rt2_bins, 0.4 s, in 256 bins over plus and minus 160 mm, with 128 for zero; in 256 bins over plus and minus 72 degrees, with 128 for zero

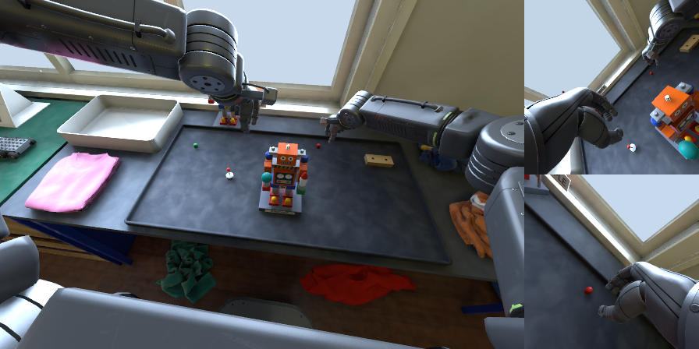R 692 -154 82, -2 0 -100, 100 7 -2, 26, tips 13 20 105, 20 59 105, 5 59 105, -8 34 56, -18 33 50. L 475 89 277, 0 1 -100, -99 11 0, 21, tips 13 -25 103, 19 -59 105, 5 -58 104, -8 -34 55, -18 -33 50. Base. Camera 129 10 554, 61 9 -79, 14 -99 0

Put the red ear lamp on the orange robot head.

0 138 137 108 128 128 125 167 128 128 128 128 128 128 128 128 128 128 128 128 128 128 128 139 221 138 127 127 107 167 128 134 130 129 126 129 128 127 129 128 128 128 128 128 128 128 128 128
